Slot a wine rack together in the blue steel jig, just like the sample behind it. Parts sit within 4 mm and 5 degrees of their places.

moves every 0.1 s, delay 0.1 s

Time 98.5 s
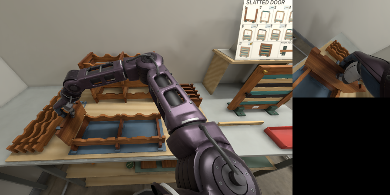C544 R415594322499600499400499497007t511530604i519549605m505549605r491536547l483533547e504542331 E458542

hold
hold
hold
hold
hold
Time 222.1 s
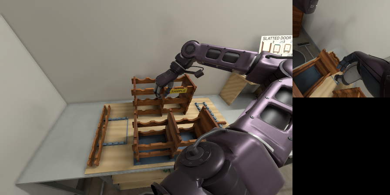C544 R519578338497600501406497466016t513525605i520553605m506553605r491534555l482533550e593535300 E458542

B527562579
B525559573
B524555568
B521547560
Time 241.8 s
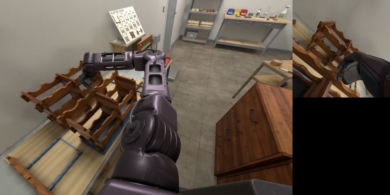C548 R420598361500600506410497544003t514535601i519551604m505550603r492534554l482532549e508554346 E420547

Rt499485505i501505502r500500502l500500501
Rm500506503l500500501
Rr500500501l500500501
hold
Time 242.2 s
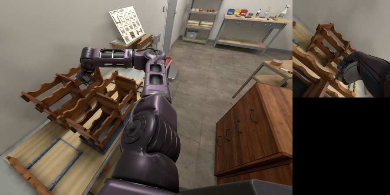C548 R420594361500600506410497544013t513528604i520553605m505553605r492534555l482532549e508553346 E420547

B500500503
B500500510
B500500522
B500500535
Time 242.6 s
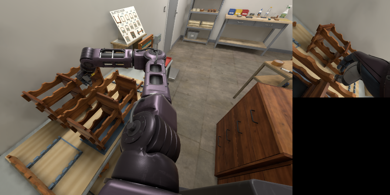C548 R420594361500600506410497544016t513525604i520553605m505554605r492534555l482533550e508553346 E420547

B500500546
B500500555
B500500564
B500500572
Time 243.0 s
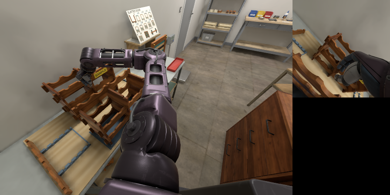C548 R420594361500600506410497544016t513525604i520553605m505554605r492534555l482533550e508553346 E420547

B500500577
B500500580
B500500580
B500500580
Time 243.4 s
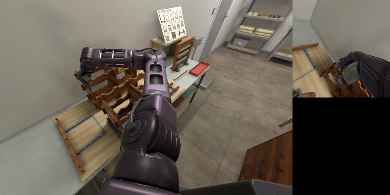C548 R420594361500600506410497544016t513525604i520553605m505554605r492534555l482533550e508553346 E420547

B500500577
B500500573
B500500567
B500500560
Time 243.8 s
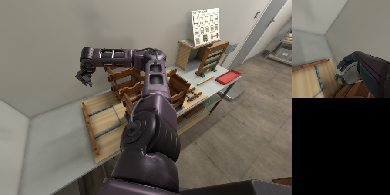C548 R420594361500600506410497544016t513525604i520553605m505554605r492534555l482533550e508553346 E420547

B500500550
B500500540
B500500528
B500500516
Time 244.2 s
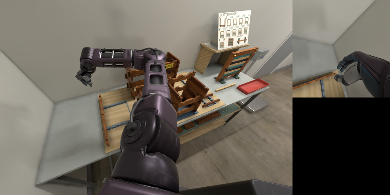C548 R420594361500600506410497544016t513525604i520553605m505554605r492534555l482533550e509553346 E420547

hold
hold
hold
hold
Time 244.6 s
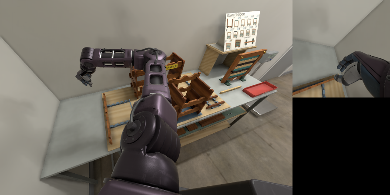C548 R420594362500600506410497544016t513525604i520553605m505554605r492534555l482533550e508553346 E420547

hold
R501511501500499500500
R502524503500497500500
R503536504499491500500
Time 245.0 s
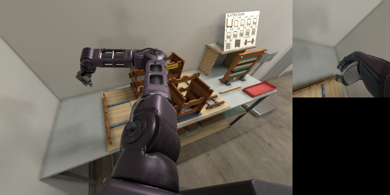C548 R420596362500600506410497544016t513525604i520553605m505554605r492534555l482533550e509553346 E420547

R503543504499485500500
R504545503499482499500
R505542501499481499500
R505541498499481500500
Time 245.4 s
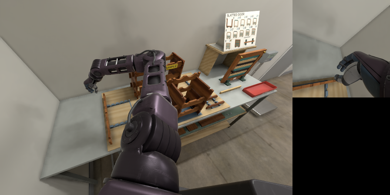C548 R421612364500600505404499527016t513525604i520553605m505554605r492534555l482533550e509555346 E420547

R505541496499481500500
R506541493499481500500
R506540491499481500500
R505539491499481500500
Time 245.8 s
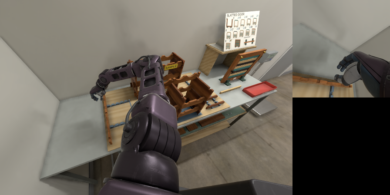C548 R424629363499600503400499501016t513525604i520553605m505554605r492534555l482533550e506560346 E420547

R503538491499481499500
R502537492499483499500
R501535494499485500500
R500531496500489500500
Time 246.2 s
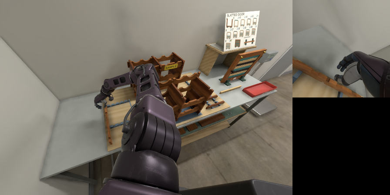C548 R425645360500600500403500476016t513525604i520553605m505554605r492534555l482533550e501570344 E420547

R500527497500493500500
R501519498
R501513499500499500500
R500507499
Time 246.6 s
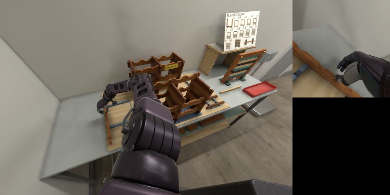C548 R426656359500600499406499465016t513525604i520553605m505554605r492534555l482533550e497579341 E420547

hold
R500500499501500500500
hold
hold
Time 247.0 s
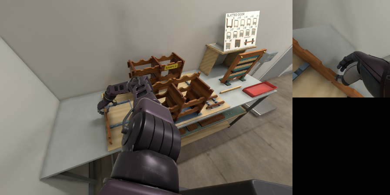C548 R425659359500600500406499465016t513525604i520553605m505554605r492534555l482533550e496581341 E420547

hold
R500506500
R500513500
R500517499
R500515499501500500500
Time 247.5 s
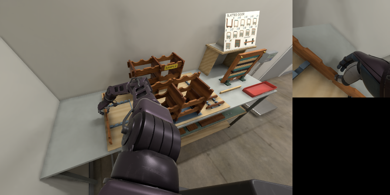C548 R426661359500600500406500465016t513525604i520553605m505554605r492534555l482533550e494583340 E420547

R500514499
R500512499
R500508499
hold
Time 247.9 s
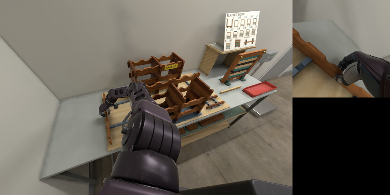C548 R426667359500600501407500465016t513525604i520553605m505554605r492534555l482533550e492588337 E420547

hold
hold
Rt500504500i500496500m500495500
hold
Ri500495500m500495500
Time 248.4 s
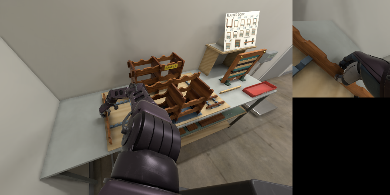C548 R425668359500600501406500465012t513527604i520551605m505551606r492534555l482533550e491588337 E420547

Rt500498500i500495500m500499499
Rt500507498i499497499m500496498r500500499l500500499
Rt501517494i499494497m500493496r500500497l500500498
Rt502524490i498491496m499489495l501500498
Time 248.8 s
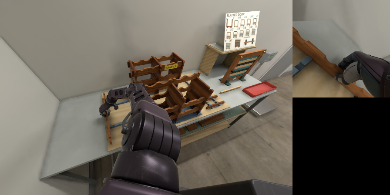C548 R425668359500600501407500465009t513528604i520549605m505549605r492534555l482533550e491588337 E420547

Ri498490496r500500498l501500498
Rr500500498l501500498
Rt503520492r499500498l500500498
Ri499489496r499500498l500500498
hold
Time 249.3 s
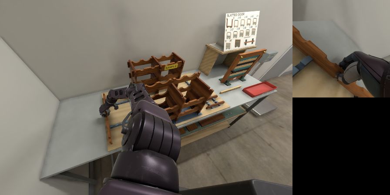C548 R426668359500600501407500464007t512530604i519549605m504549605r492534551l483533547e491588337 E420547

Rm501488494r500500498l500500498
R500497499
R500491498
R501482498t502521491m498489495r500501498l500501499e507484509
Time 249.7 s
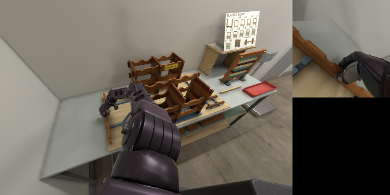C548 R425668359500600501407500464007t513529604i520549605m507549605r492534549l482533545e491588337 E420547

R501470499
R501460499
R500451499500502500500
R500446499500505500500
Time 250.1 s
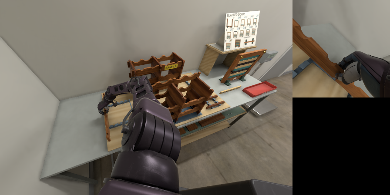C548 R426658359500600501406500465007t513529604i520549605m506549605r492535548l482534544e496579341 E420547

R501443500500510500500
R503443500501514500500
R505443499501517500500
R508445498501519500500
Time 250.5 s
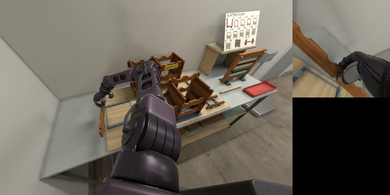C548 R426636360500600502403501477007t513529604i520549605m506549605r492535548l482534544e505563345 E420547

R512446495501520500500
R516448492501519500500
R520449488501519500500e528463492
R523452485501519500500e529466489
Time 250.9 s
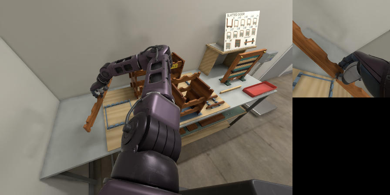C548 R431614358501600504400500503007t513529604i520549605m506549605r492535548l482534544e515547345 E420547

R524454483501519500500
R525458482500518500500
R523462482500516500500
R520467483500512499500
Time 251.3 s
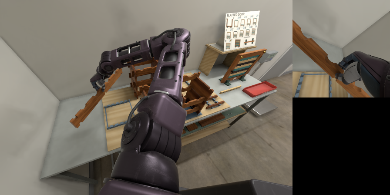C548 R441595353501600506404500529007t513529604i520549605m506549605r492535548l482534544e527534340 E420547

R515472485500508499500
R512478488
R508484491499502499500t503521491m499488493r500501499l500501499
R505489494
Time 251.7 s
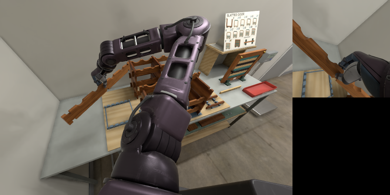C548 R448584347503600506408500540007t513529604i520549605m506549605r492535548l482534544e534526334 E420547

R502494496
R501497498500500500500
R500498498
hold
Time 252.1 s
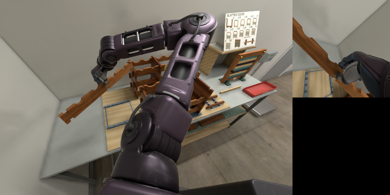C548 R450581346503600506409500541007t514529604i520549605m507548605r492535547l481535543e536524333 E420547

hold
hold
hold
hold
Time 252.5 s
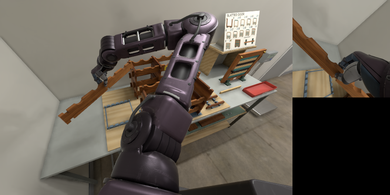C548 R450580346503600506409500541007t514529604i520549605m507548605r492535547l481535543e536524333 E420547

R498500499
hold
hold
hold
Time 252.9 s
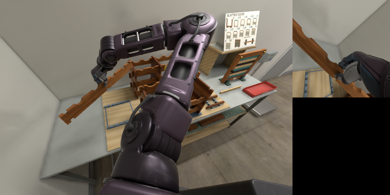C548 R449581346503600506409500541007t514529604i520549605m507548605r492535547l481535543e536525333 E420547

hold
B500500494
B500500484
B500500471
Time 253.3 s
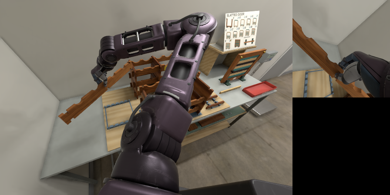C548 R449581346503600506409500541007t514529604i520549605m507548605r492535547l481535543e536525333 E420547

B500500460
B500500449
B500500440
B500500433
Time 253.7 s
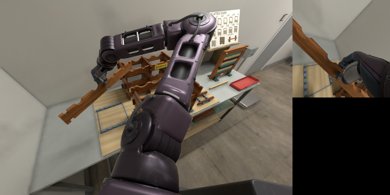C548 R449581346503600506409500541007t514529604i520549605m507548605r492535547l481535543e536525333 E420547

B500500426
B500500421
B500500419
B500500420
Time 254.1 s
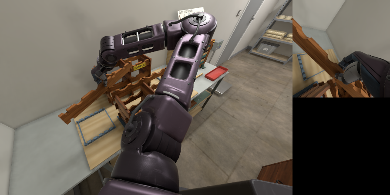C548 R449581346503600506409500541007t514529604i520549605m507548605r492535547l481535543e536525333 E420547

B500500421
B500500424
B500500429
B500501436
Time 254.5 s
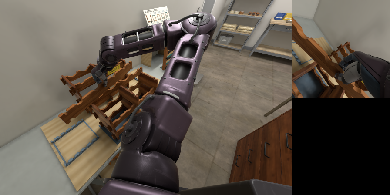C548 R449581346503600506409500541007t514529604i520549605m507548605r492535547l481535543e536525333 E420547

B500501444
B500500454
B501500465
B501500477
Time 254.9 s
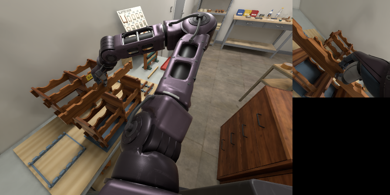C548 R449581346503600506409500541007t514529604i520549605m507548605r492535547l481535543e536525333 E420547

B500500489
hold
hold
Ri498491496r500501500l501499503
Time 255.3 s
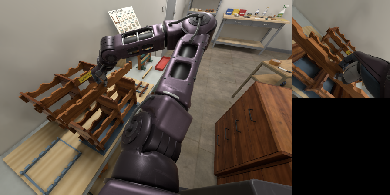C548 R449581346503600506409500541007t514529604i520549605m507548605r492535547l481535543e536525333 E420547

hold
Rl501499503
Rl501499502
hold
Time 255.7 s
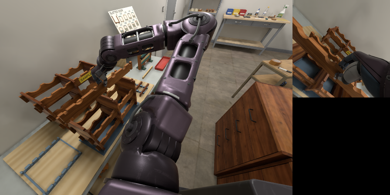C548 R449581346503600506409500541007t514529604i521549605m507548605r492536547l482534545e536525333 E420547

Rl501499502
Rl501499502
hold
hold
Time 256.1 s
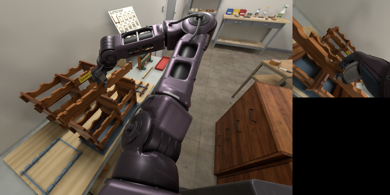C548 R449581346503600506409500541007t514529604i521549605m507548605r492536547l483532548e536525333 E420547

hold
hold
R500499499
hold
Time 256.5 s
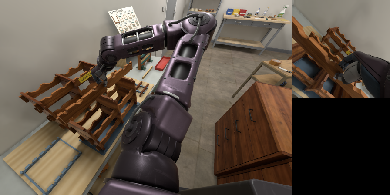C548 R449581346503600506409500541007t514529604i521549605m507548605r492536547l483532548e536525333 E420547

hold
hold
R501509499
R502520500501499499500
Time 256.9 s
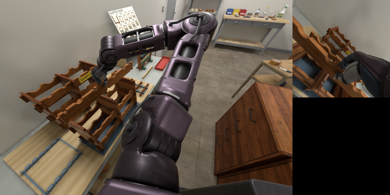C548 R450581346503600506409500541007t514529604i521549605m507548605r492536547l483532548e536524333 E420547

R502528500502498499500
R502530501502498499500
R501529500502498499500
R501527499
